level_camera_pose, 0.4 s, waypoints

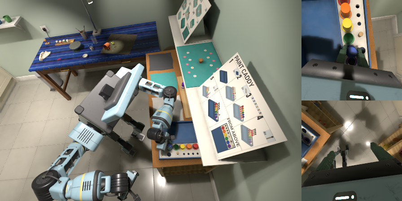R -213 893 35, 0 100 0, -49 0 -87, 110. L 8 1037 275, 42 90 -11, -31 4 -95, 29. Base. Camera 1127, -10 84 53, 99 12 0
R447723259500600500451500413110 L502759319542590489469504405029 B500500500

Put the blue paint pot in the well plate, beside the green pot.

L502761319542590489469504405022
